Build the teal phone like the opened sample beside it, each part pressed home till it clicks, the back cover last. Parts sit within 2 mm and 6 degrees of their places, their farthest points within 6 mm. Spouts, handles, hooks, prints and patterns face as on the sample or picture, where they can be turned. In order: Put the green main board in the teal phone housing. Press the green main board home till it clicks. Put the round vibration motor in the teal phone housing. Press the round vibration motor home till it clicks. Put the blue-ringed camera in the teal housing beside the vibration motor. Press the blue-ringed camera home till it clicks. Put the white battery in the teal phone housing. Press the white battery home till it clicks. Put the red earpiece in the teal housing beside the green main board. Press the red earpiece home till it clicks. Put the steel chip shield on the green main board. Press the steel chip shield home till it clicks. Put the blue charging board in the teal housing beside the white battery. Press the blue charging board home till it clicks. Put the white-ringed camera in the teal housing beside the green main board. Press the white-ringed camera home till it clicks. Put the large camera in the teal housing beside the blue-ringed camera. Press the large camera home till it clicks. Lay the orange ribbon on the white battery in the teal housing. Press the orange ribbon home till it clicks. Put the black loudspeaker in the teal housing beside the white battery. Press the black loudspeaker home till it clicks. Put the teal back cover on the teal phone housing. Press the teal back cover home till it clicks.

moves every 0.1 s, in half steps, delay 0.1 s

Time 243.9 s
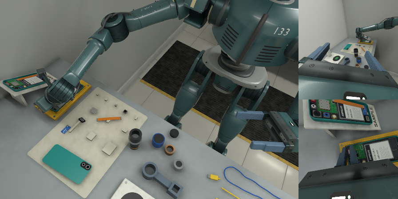C554 R420687373449579532554501584011e484631420 L575625320400507505507536593110e658681354

hold
R500498500
R502496500
R504494506
R504496510
hold
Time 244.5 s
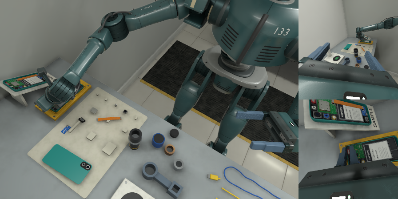C554 R420686373449579532554501584011e483631421 L576625320400507505507536593110e658681354

R502500502
hold
hold
R498500502500500500489
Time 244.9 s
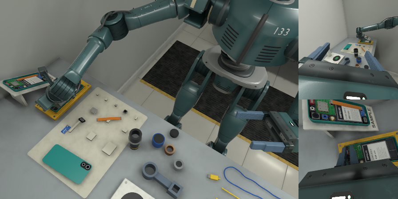C554 R421686374449579532554501584011e483631422 L576625320400507505507536593110e658681354

hold
R500500500
hold
R500502500
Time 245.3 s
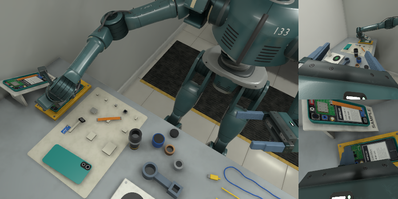C554 R420686374449579532554501584000e483631422 L575625320400507505507536593110e658681354

R500510500
R502518500
R502520500
R502520500
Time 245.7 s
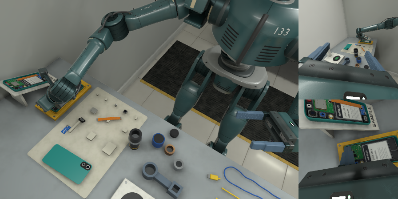C554 R420688374448579532554501584000e483632422 L576625320400507505507536593110e658681354

R502524500
R502528500
hold
hold
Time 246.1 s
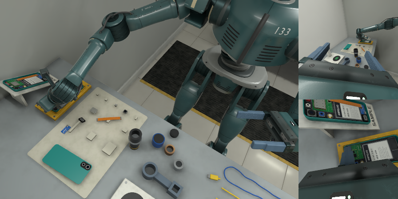C554 R421689374447579532555502584000e484632421 L576625320400506505507536593110e658681354

hold
R500514500
R498502500
R498490500
R502480500
R518472496500500500500
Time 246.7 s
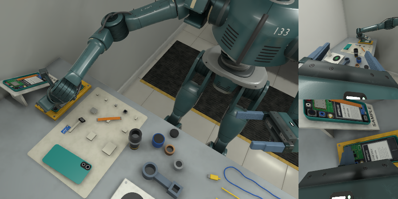C554 R420688374448579533554501584000e483632422 L575625320400507505507536593110e658681354

R538474496500498502531
R562482494
R580488494502498502500
R596494490504496502500
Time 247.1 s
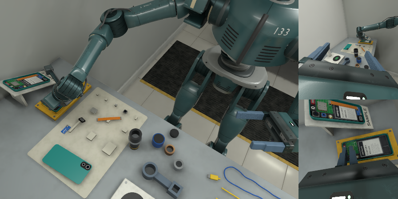C554 R428683373447579532553501585013e482630426 L575625320400507505507536593110e658681354

R602498490504496502500e498496510
R606504490502496502500e496488500
R602506490502496502500e496482488
R588514492e496480484
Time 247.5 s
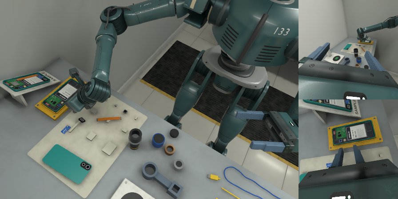C554 R448682371445577531551501586031e482630428 L575625320400507505507536593110e658681354

R570516494502498500500e498482478
R546518496e500492486
R526516496
R510510498500500500500
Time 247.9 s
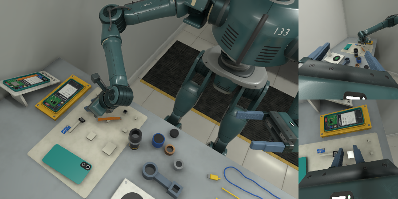C554 R463685369443576531549501587031e481627425 L576625320400507505507536593110e658681354

R504506500
hold
R500500500
R500502500
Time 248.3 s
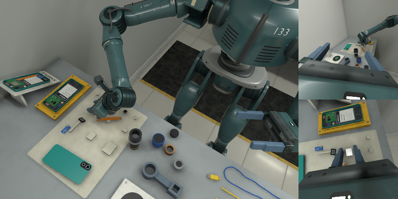C554 R464687369443576531549501587031e482628424 L576625320400507505507536593110e658681354

R498510500500502500500
R498518500500504500500
R500518500
R502514500
